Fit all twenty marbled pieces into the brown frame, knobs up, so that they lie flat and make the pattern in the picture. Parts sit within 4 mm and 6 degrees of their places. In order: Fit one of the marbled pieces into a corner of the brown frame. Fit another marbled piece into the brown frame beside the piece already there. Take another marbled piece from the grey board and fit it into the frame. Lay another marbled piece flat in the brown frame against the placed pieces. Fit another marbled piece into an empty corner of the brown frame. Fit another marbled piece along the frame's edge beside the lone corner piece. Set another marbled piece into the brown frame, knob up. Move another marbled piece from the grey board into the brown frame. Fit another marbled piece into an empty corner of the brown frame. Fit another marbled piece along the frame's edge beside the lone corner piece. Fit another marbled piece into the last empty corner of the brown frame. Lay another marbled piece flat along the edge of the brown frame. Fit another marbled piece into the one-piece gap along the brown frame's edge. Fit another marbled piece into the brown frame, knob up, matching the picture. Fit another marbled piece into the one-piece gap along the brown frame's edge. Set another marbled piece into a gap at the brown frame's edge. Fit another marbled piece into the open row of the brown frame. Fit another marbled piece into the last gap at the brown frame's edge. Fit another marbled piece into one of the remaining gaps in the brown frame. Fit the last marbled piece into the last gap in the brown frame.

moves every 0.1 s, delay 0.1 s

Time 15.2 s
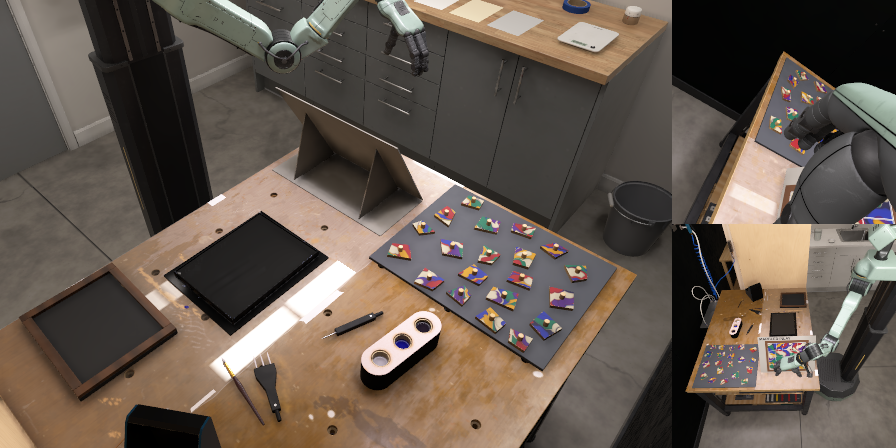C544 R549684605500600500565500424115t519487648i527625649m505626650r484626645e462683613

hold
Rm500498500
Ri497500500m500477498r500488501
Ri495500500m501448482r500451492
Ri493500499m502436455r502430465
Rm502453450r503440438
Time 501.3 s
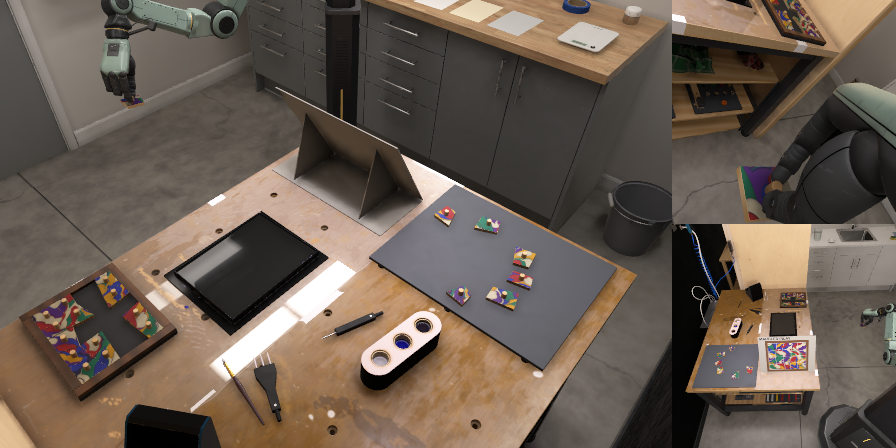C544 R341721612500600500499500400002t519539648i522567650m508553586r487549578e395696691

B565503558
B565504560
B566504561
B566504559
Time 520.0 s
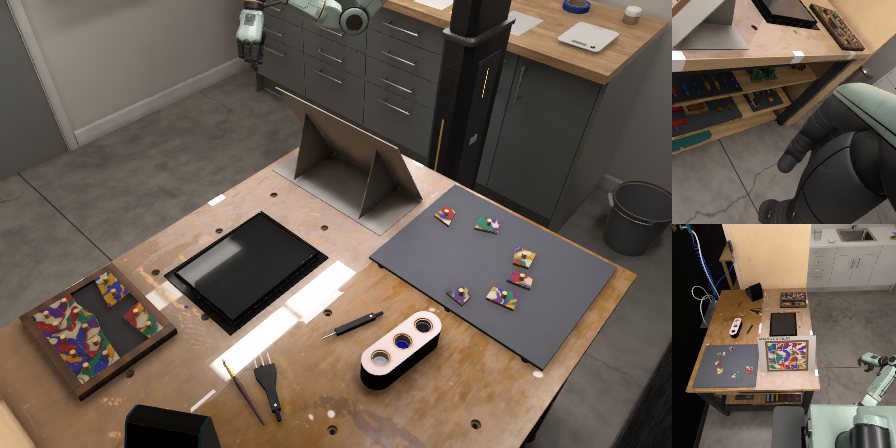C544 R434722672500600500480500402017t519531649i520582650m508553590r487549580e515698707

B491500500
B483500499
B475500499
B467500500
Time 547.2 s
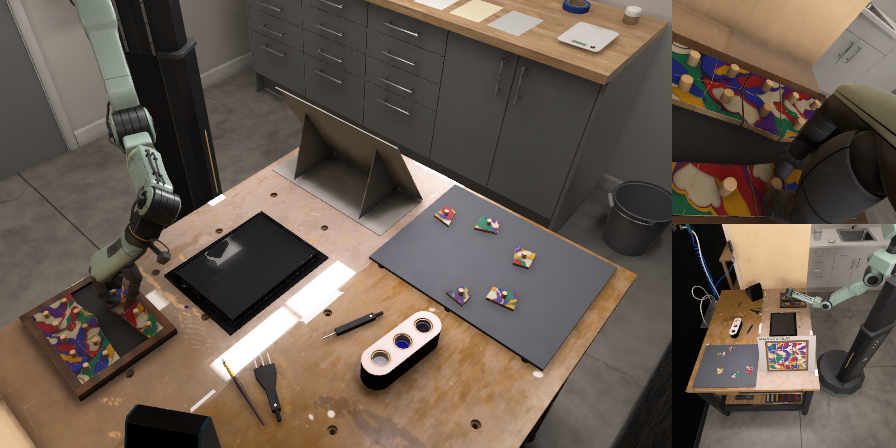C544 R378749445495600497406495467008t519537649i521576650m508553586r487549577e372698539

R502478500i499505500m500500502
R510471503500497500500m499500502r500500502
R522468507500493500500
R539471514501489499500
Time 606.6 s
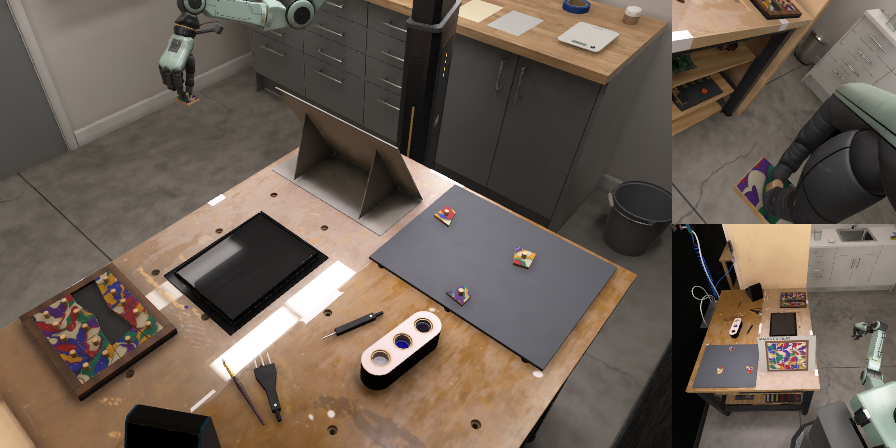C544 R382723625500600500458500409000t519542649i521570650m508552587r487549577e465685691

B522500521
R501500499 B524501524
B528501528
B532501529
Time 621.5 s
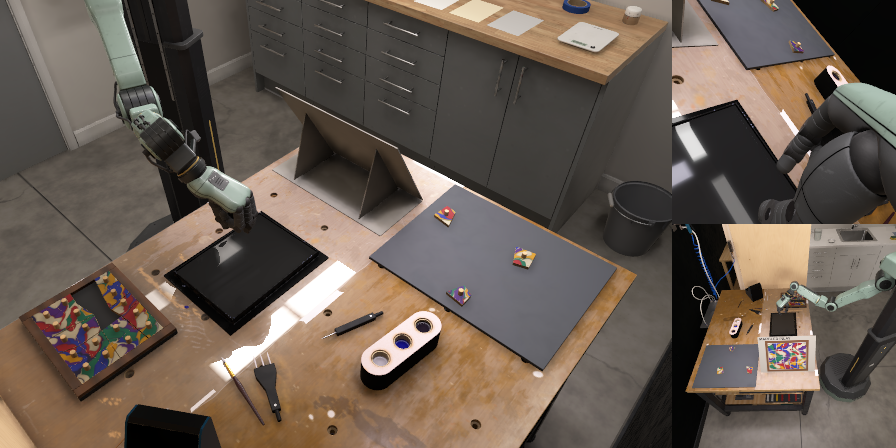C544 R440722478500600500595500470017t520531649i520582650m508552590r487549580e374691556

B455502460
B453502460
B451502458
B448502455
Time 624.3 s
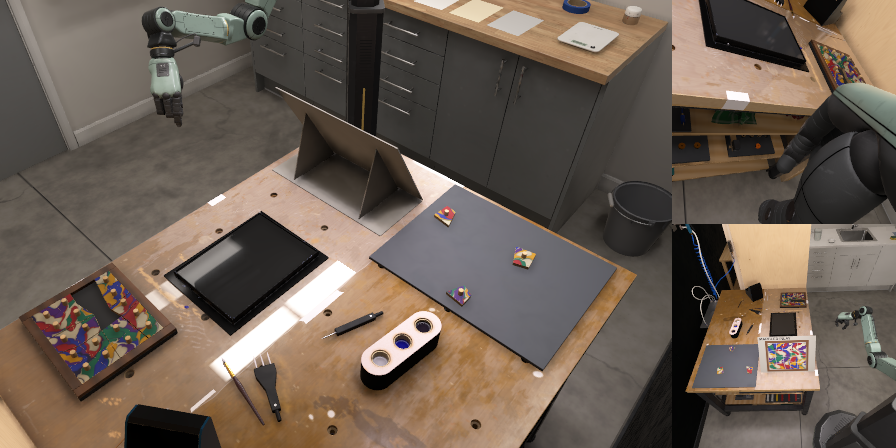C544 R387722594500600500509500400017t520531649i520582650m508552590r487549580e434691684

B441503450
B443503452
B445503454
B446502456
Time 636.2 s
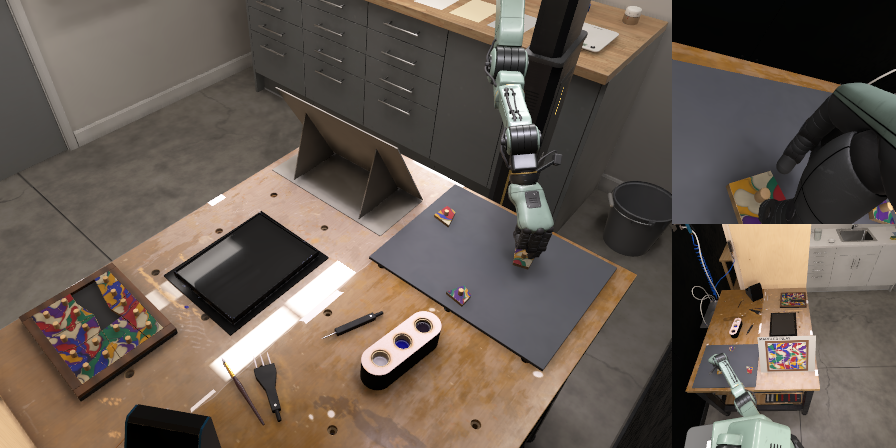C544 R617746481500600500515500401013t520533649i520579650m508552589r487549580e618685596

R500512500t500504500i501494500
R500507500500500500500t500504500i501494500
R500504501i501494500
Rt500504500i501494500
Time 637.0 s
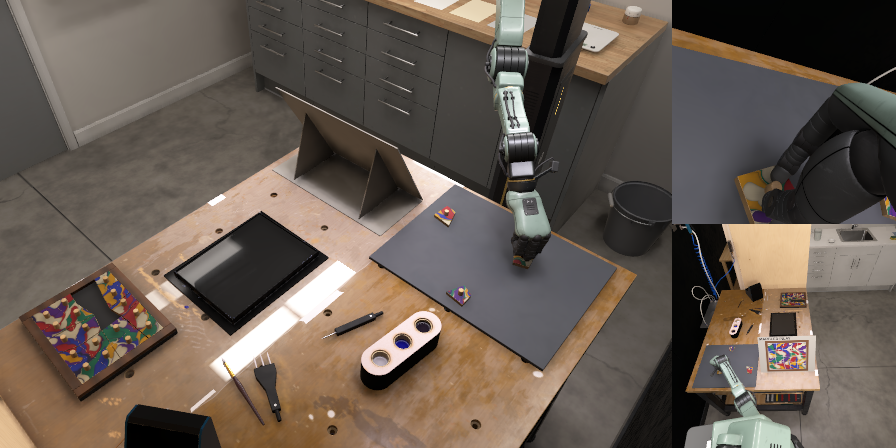C544 R617750481500600500515500401001t520539649i522567651m508552590r487549580e618685595

R500500501i500498499r500500498
R500495501t500502499i500498499m500500497r500500497
R500488500
R500480500
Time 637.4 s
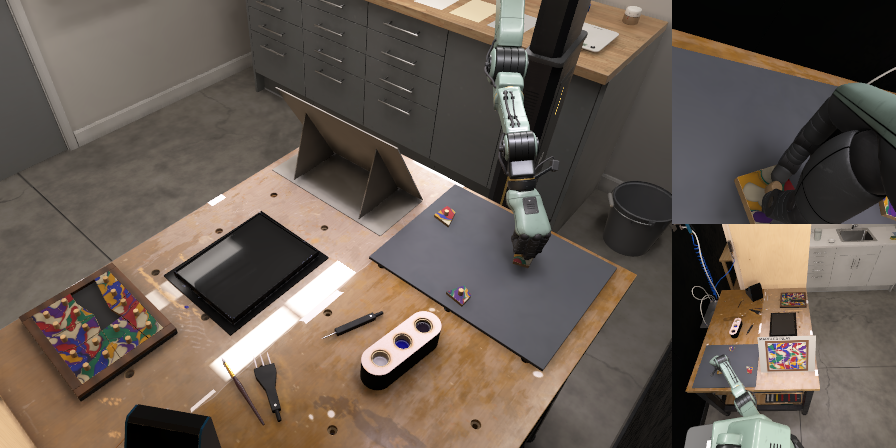C544 R617748481500600500515500401002t520539649i522567650m508552587r487549577e618685596

R500477500
R500485500
hold
hold
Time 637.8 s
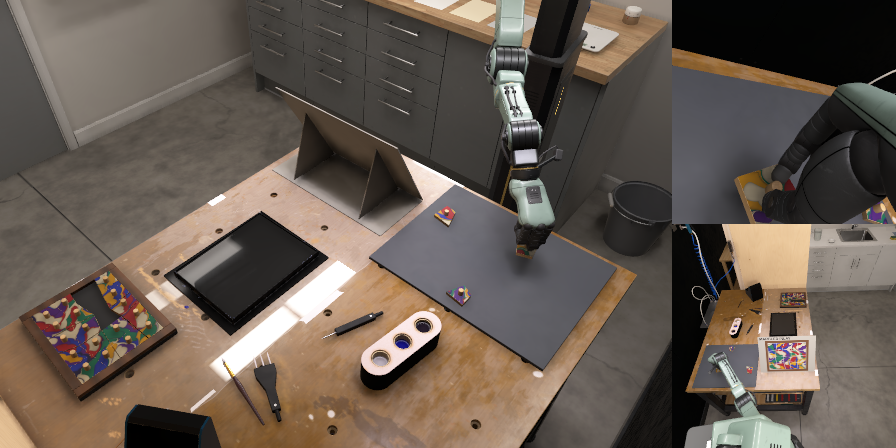C544 R617741481500600500515500401002t520539649i522567650m508552586r487549577e618686596

R496494505500501500500
R490487512500503500500
R482485521500506500500
R476485528501507500500
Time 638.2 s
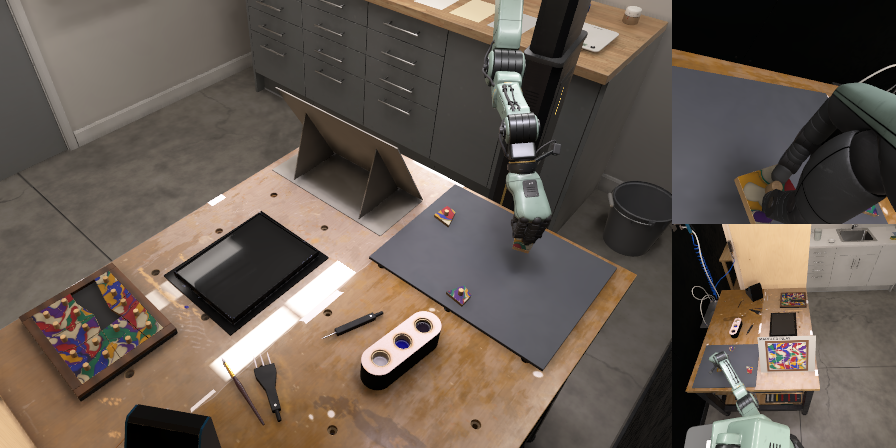C544 R613737486500600499510499401002t520539649i522567650m508552586r487549577e617691601

R469484534501509500500
R463484538501511500500
R460485541501512500500
R458485542501512500500
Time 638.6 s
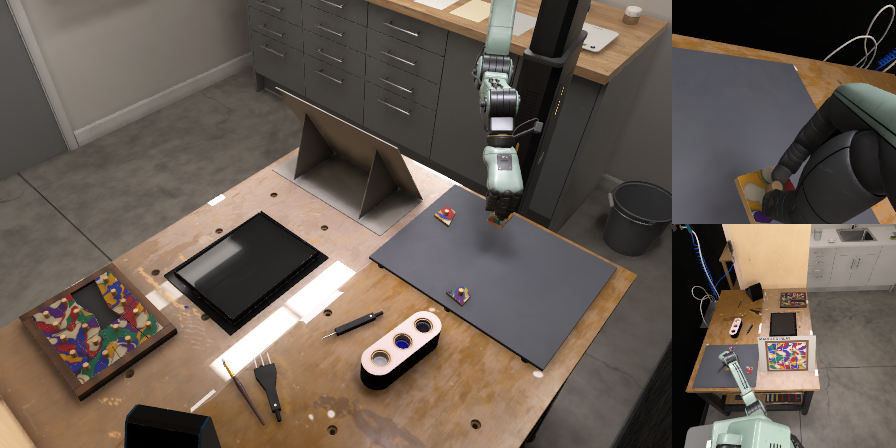C544 R597730502500600499494499400002t520539649i522567650m508552586r487549577e613701613

R456485542501513500500
R455486541501513500500
R455488540502513500500
R455489540502513500500
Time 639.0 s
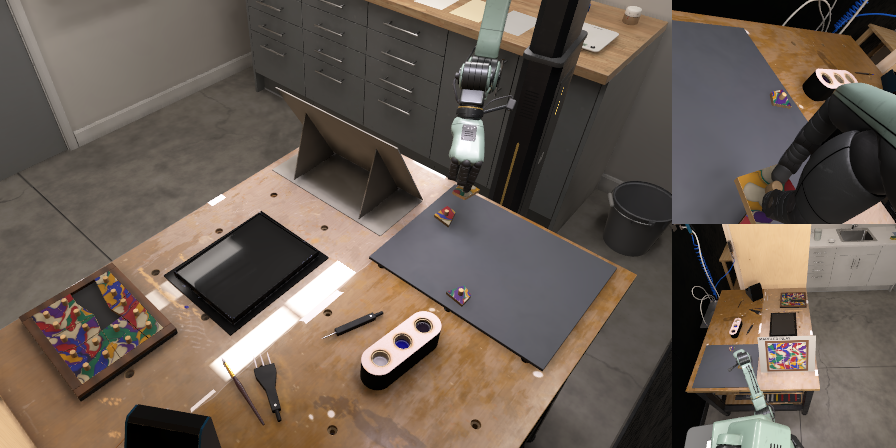C544 R578723521500600499474499403002t520539649i522567650m508552586r487549577e608706623

R454489541501513500500
R454489541501514500500
R454491541501514500500
R453491540501513500500
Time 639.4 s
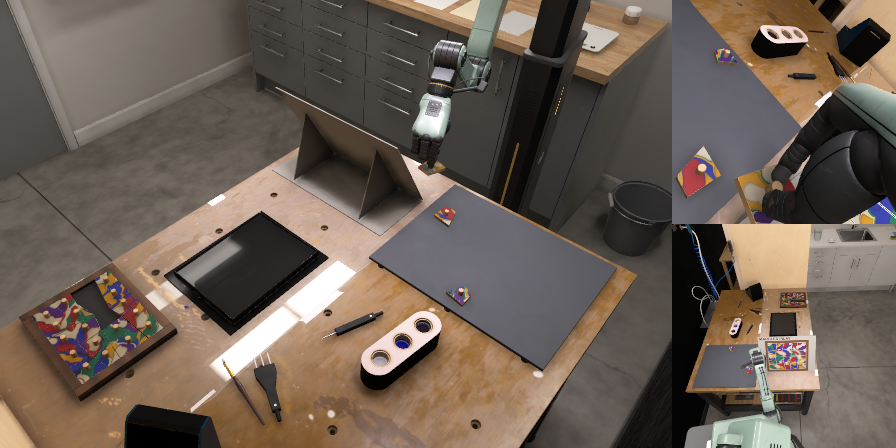C544 R557719539500600499455499411002t520539649i522567650m508552586r487549577e603709631

R453492540502513500500
R453493540502514501500
R453494540501514501500
R452495540501514500500
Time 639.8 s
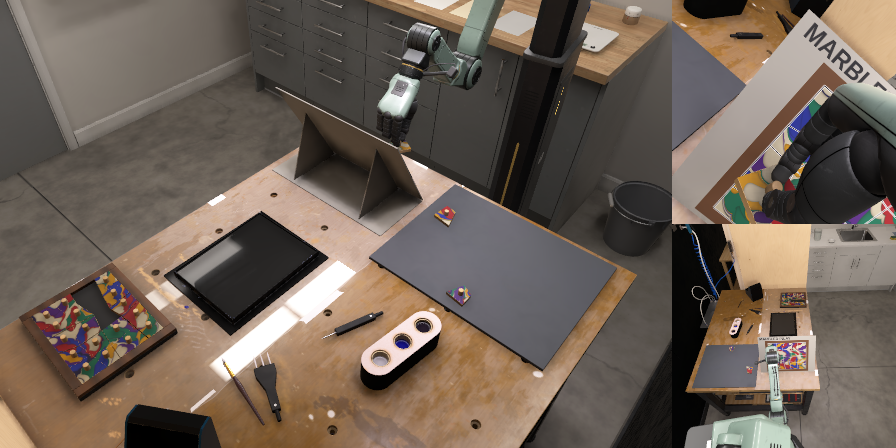C544 R537715557500600499437499422002t520539649i522567650m508552586r487549577e596710636

R452496540501514500500
R452496540501514501500
R453497540501513501500
R453498540500513500500
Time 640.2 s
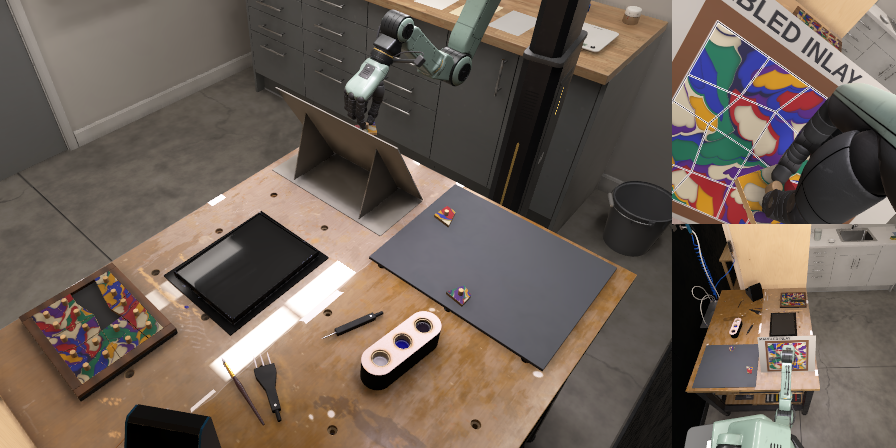C544 R515714575500600500423500437002t520539649i522567650m508552586r487549577e588708641

R452499539500513500500
R452501539501513501500
R453502539501513501500
R452502538500513501500
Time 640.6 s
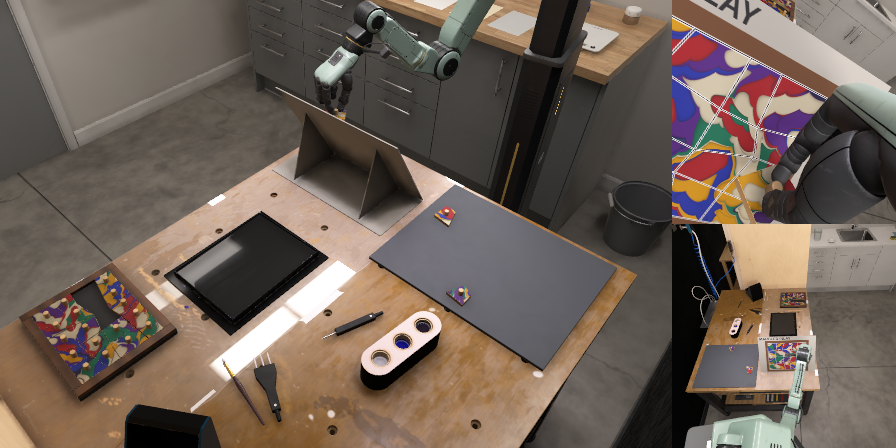C544 R494714592501600500411501454002t520539649i522567650m508552586r487549577e579705646

R452503538500512501500
R451504537501512501500
R450506536501512501500
R450507534500512501500
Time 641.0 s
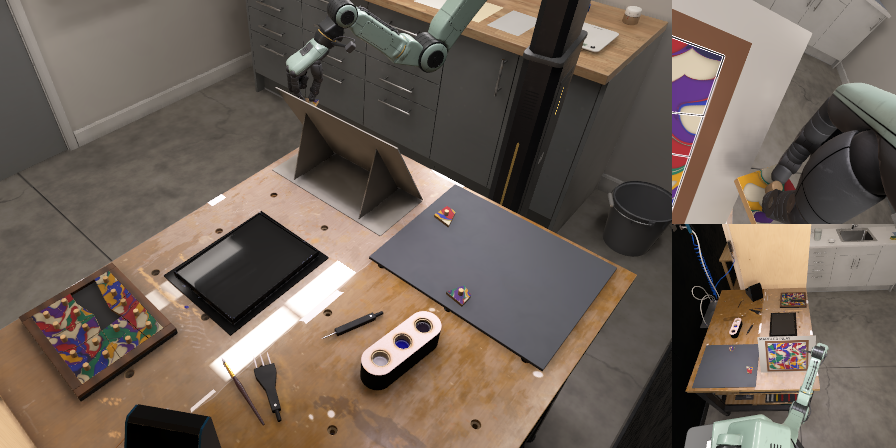C544 R472716609501600500404501471002t520539649i522567650m508552586r487549577e569700650

R449508533500511501500
R448509531501511502500
R451510526501510502500
R454510521500509502500
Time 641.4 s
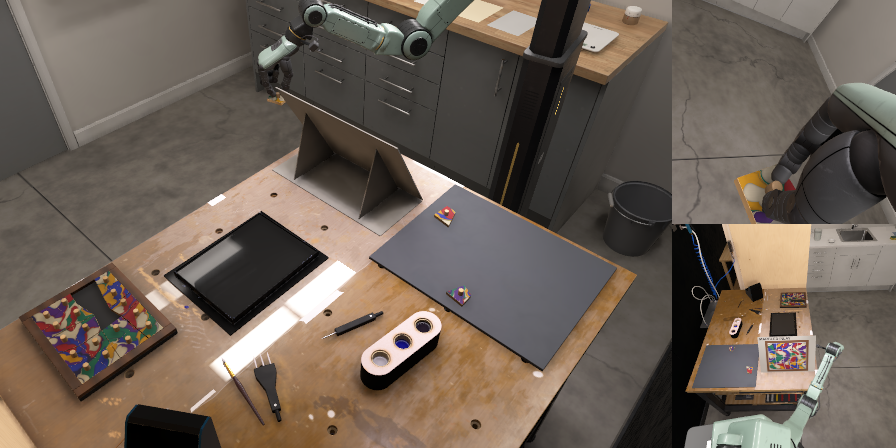C544 R449720623501600500401501487002t520539649i522567650m508552586r487549577e556690653

R461508516500508502500
R470506510500506501500
R482504505
R493501501500501502500
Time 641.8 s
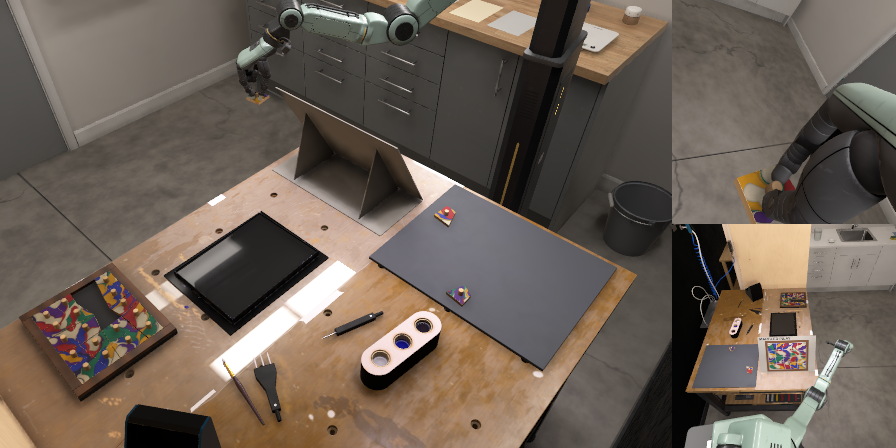C544 R436723628502600500400502496002t520539649i522567650m508552586r487549577e547680654

hold
R501500499
hold
hold
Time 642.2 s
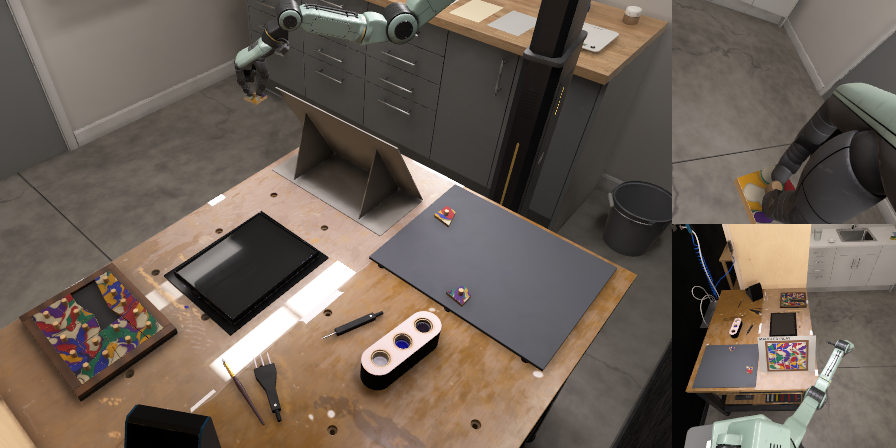C544 R436723628500600500400500496002t520539649i522567650m508552586r487549577e548681654

hold
R499500499
hold
hold
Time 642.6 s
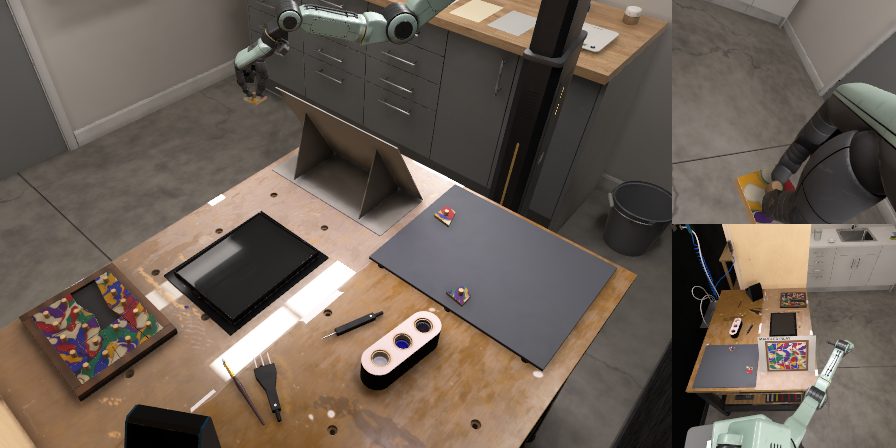C544 R435724628500600500400500496002t520539649i522567650m508552586r487549577e548680654

hold
B502500500
B509500500
R500500500 B519500500
B528500498
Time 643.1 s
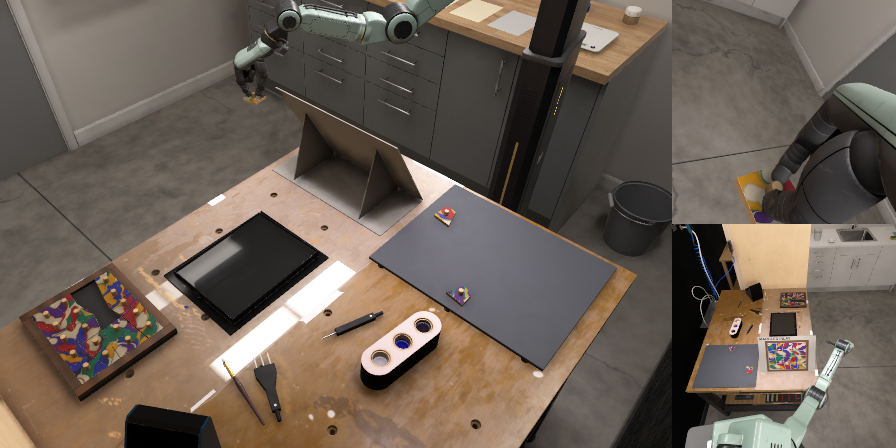C544 R434723628500600500400500496002t520539649i522567650m508552586r487549577e544681656

B537500496
B544500496
B550500497
B555500498
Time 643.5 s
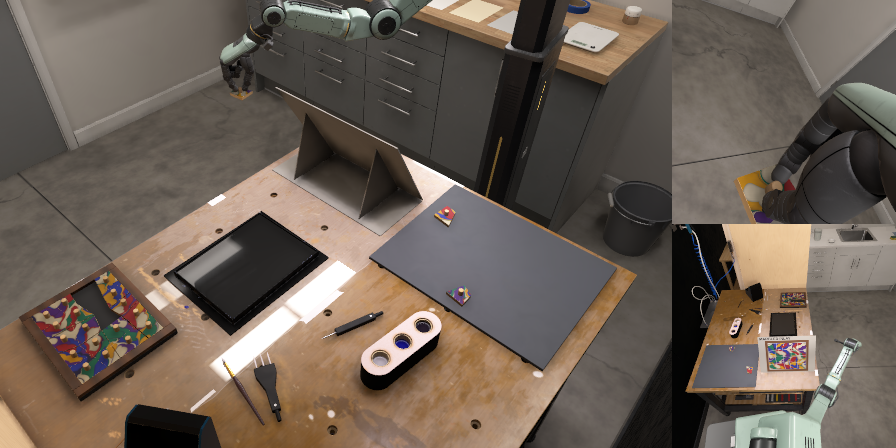C544 R419723639500600500400500496002t520539649i522567650m508552586r487549577e529681667

B557499498
B558499498
B557500501
B555500502
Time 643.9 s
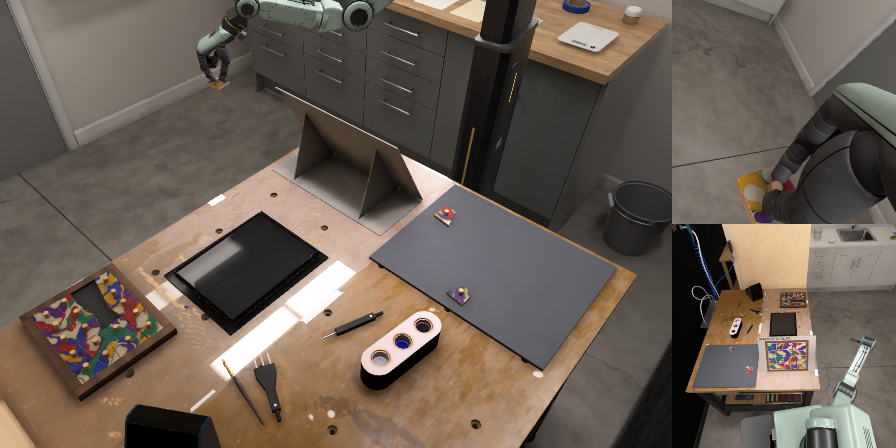C544 R397724655500600500400500497002t520539649i522567650m508552586r487549577e507680682

B551500499
B545500499
B538500500
B530500499
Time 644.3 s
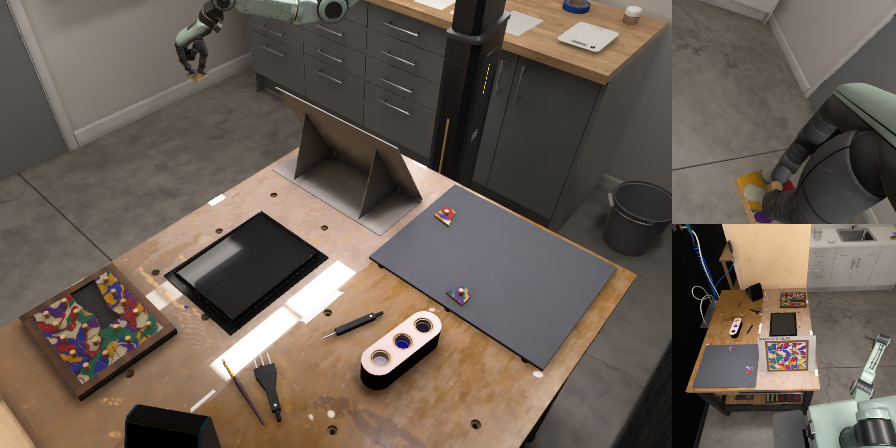C544 R379724667500600500400500496002t520539649i522567650m508552586r487549577e491680694

B521500499
B511500500
B504500502
B503500506
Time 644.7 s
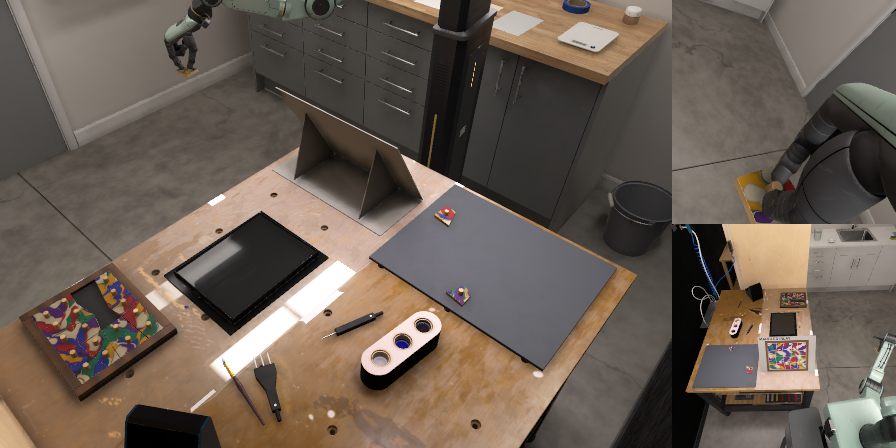C544 R373724673500600500400500497002t520539649i522567650m508552586r487549577e485680698

B507500510
B512500514
B516500517
B520500520
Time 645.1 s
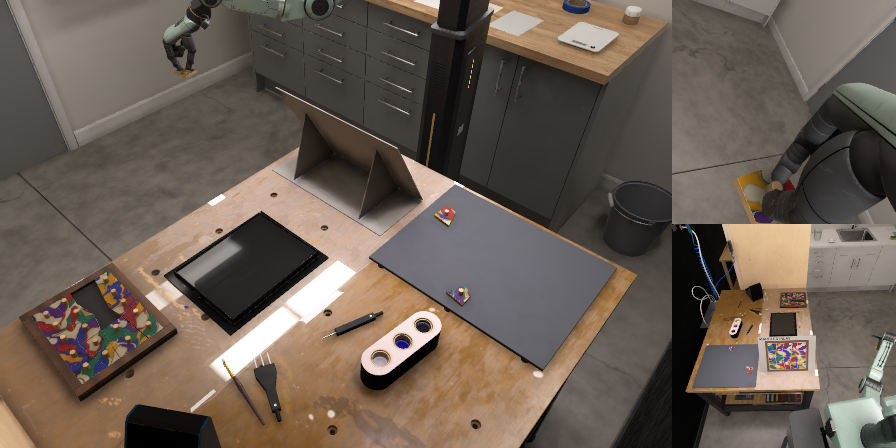C544 R371723667500600500400500493002t520539649i522567650m508552586r487549577e482681696

R500500499 B524500524
B528500528
B532501532
B535501536
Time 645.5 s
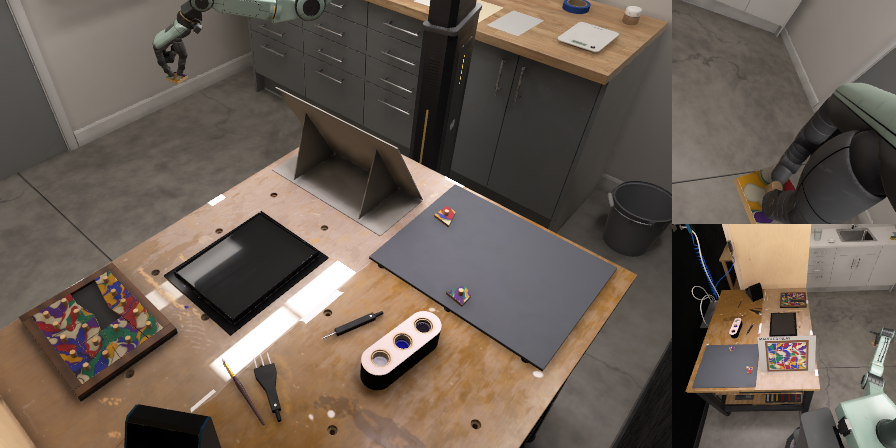C544 R365723657500600500401500486002t520539649i522567650m508552586r487549577e472680694

B539501538
R500500500 B542501541
B545502545
B548502549
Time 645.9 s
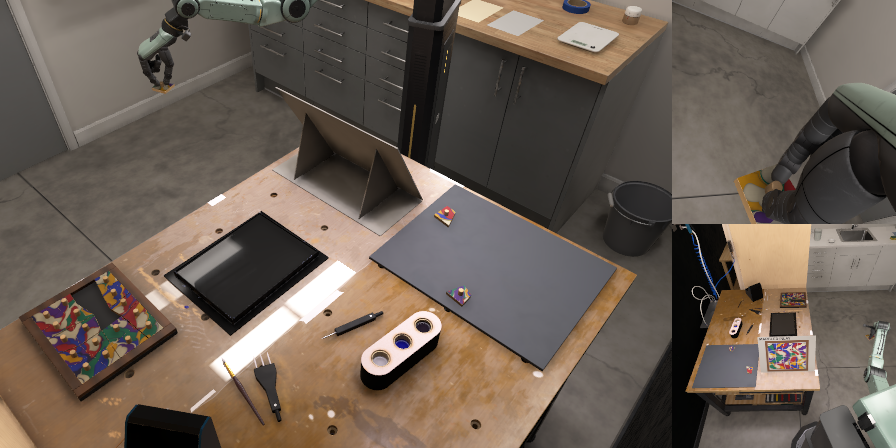C544 R357723640500600500404500473002t520539649i522567650m508552586r487549577e459680690

R500501499 B551502550
B553502553
B555503556
B558503558
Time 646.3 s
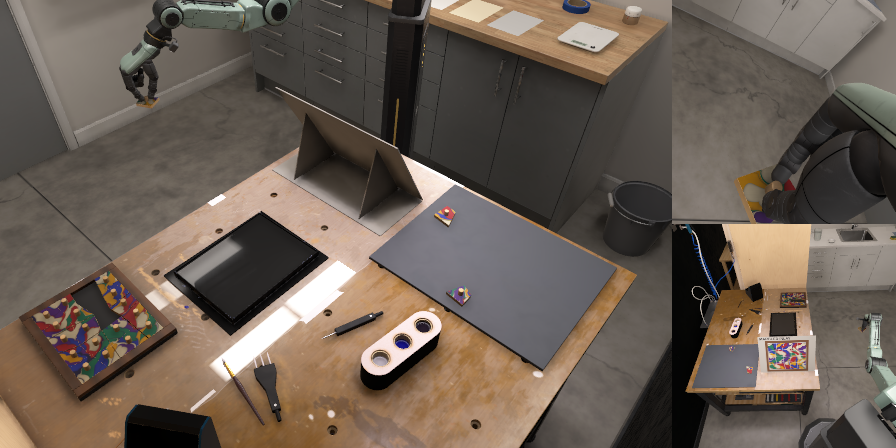C544 R351724616500600500409500458002t520539649i522567650m508552586r487549577e442680681

B560503558
B561503561
R500500499 B562504563
B564504564
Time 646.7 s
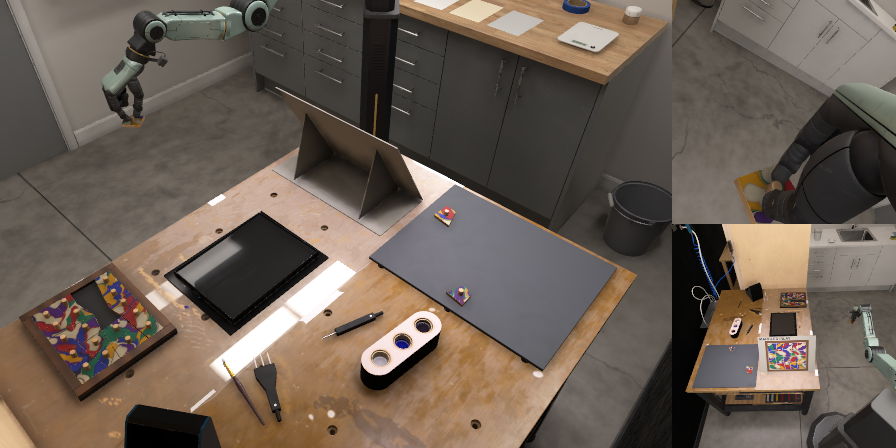C544 R348724587500600500419500442002t520539649i522567650m508552586r487549577e426680669

B565504563
B565504564
B565504564
B566504564
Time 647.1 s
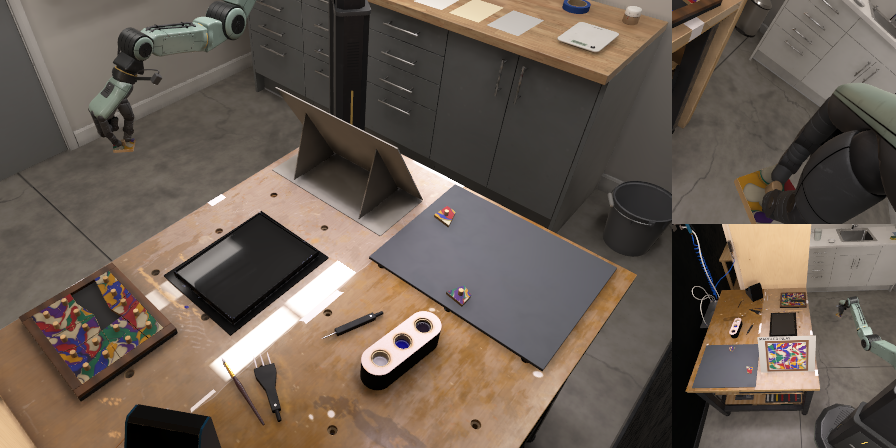C544 R351724556500600500432500426002t520539649i522567650m508552586r487549577e410680652

B566504565
B565504564
B564504563
B563504562
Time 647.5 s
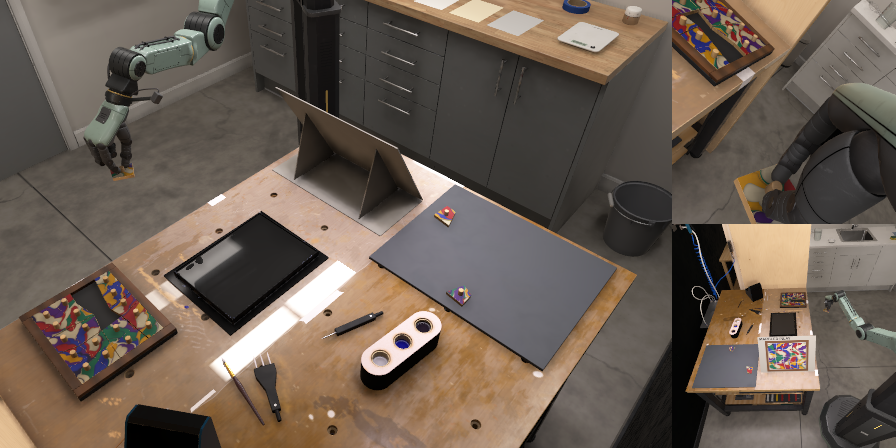C544 R360724527500600500449500414002t520539649i522567650m508552586r487549577e399680632

B561504560
B560504559
B558504557
R500500500 B556504554
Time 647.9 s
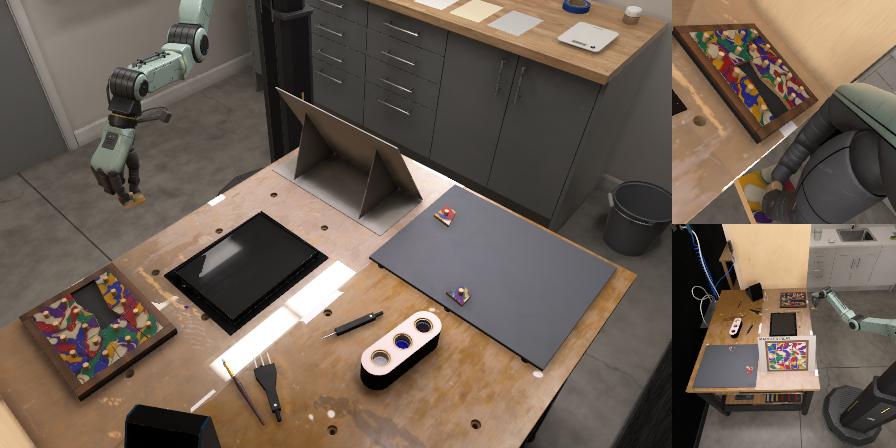C544 R375723501500600500466500406002t520539649i522567650m508552586r487549577e392680613

B555503552
B552503549
B549503549
B546503545
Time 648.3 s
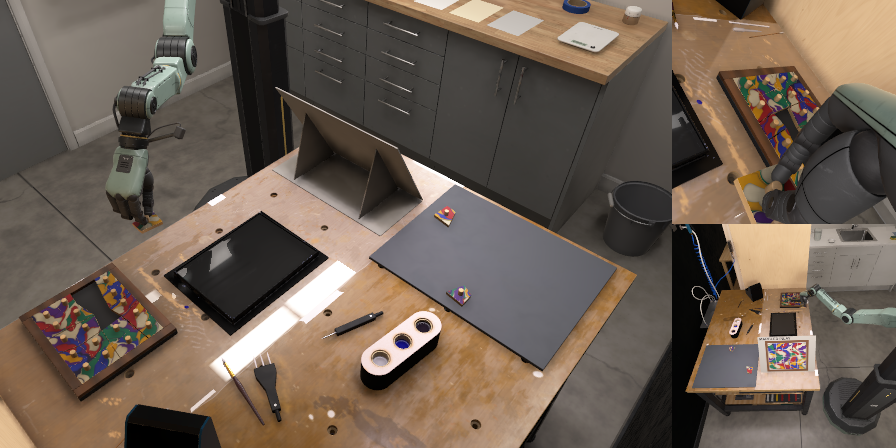C544 R391724481500600500482500402002t520539649i522567650m508552586r487549577e389680595

B543503541
B540502538
R499499501 B537502533
B533502530
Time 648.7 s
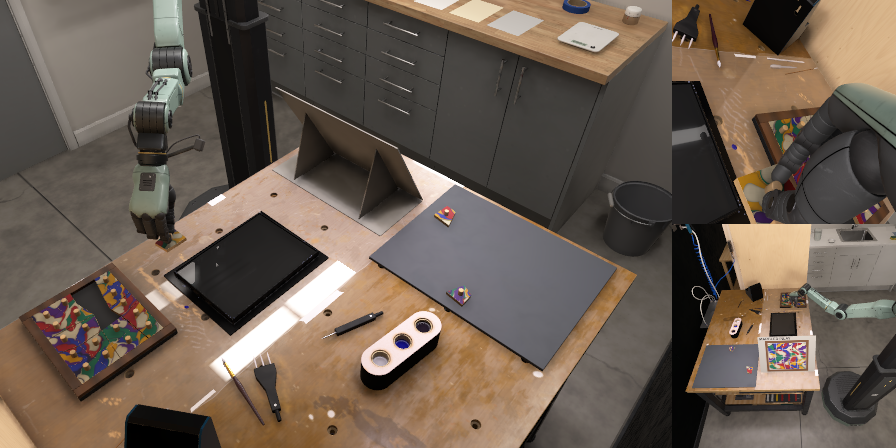C544 R406724468500600500496500400002t520539649i522567650m508552586r487549577e389680580

B529502526
B525501521
B522501517
R499499500 B518501515
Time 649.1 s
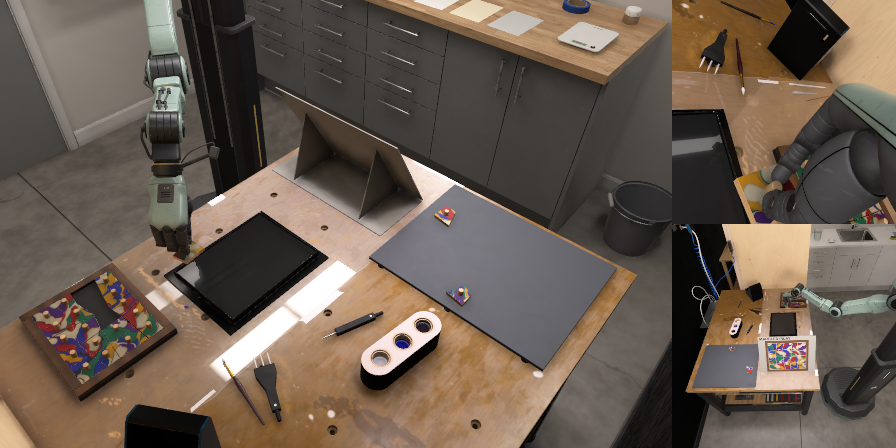C544 R417724460500600500505500400002t520539649i522567650m508552586r487549577e390681571

B514501510
B509501507
R500499501 B505501505
hold
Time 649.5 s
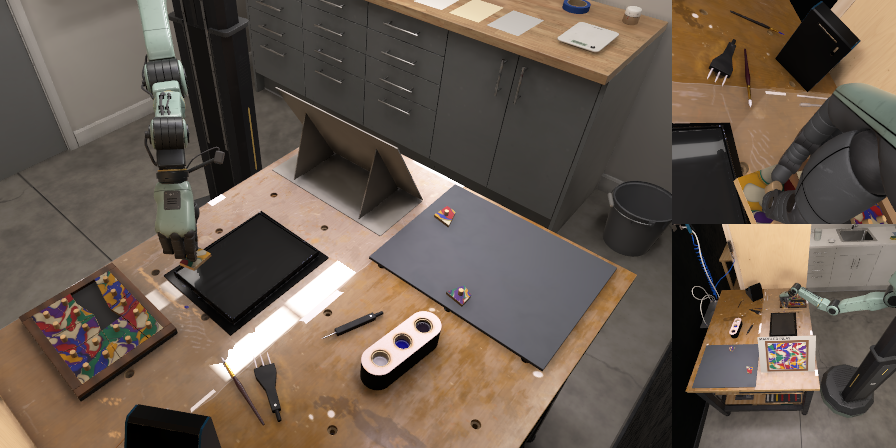C544 R420724456500600500508500400002t520539649i522567650m508552586r487549577e390680568

hold
hold
hold
hold
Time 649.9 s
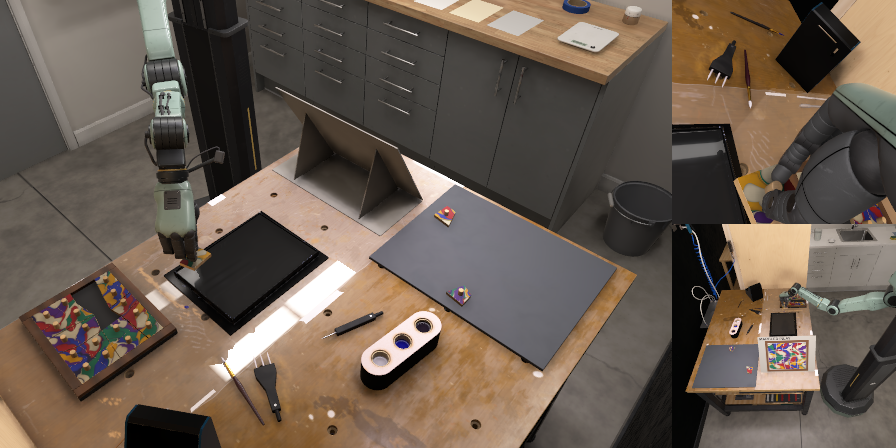C544 R420723456500600500508500400002t520539649i522567650m508552586r487549577e390680568

hold
hold
hold
hold
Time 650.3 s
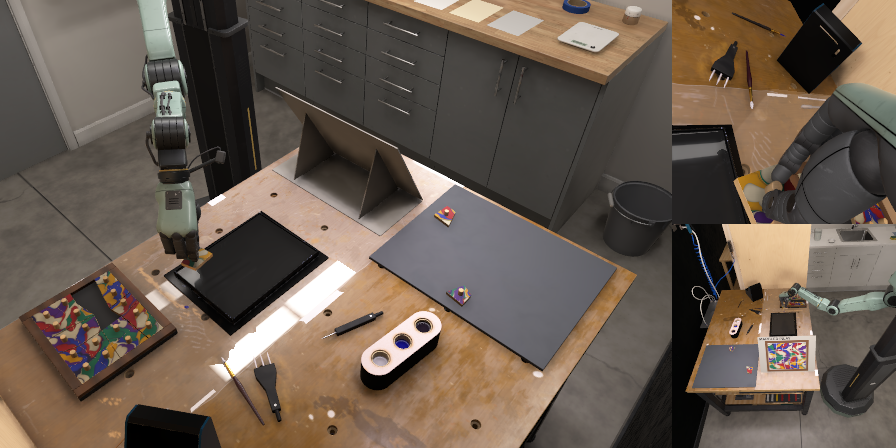C544 R421724456500600500508500400002t520539649i522567650m508552586r487549577e390680568

R487501497500502500500 B500500500
R472503494500505500500
R456505492500507500500
R444506491500509500500
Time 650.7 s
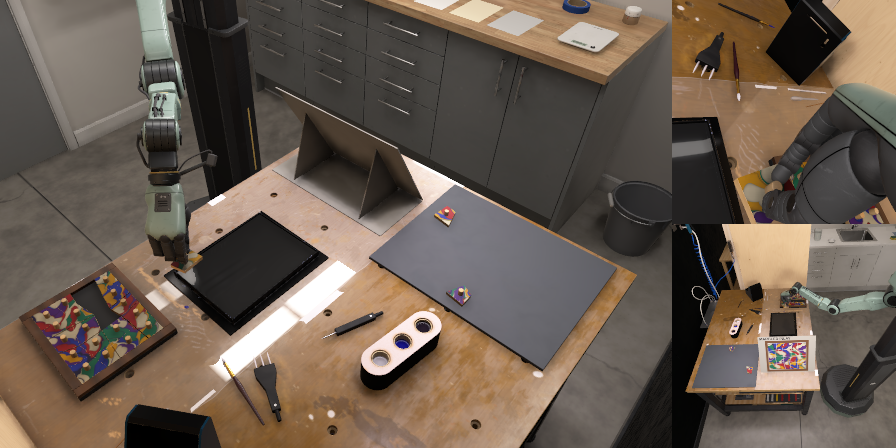C544 R410725454500600500502500400002t520539649i522567650m508552586r487549577e386681567

R439508491500510500500
R439509493500510500500
R440510496500510500500
R441512498500510501500
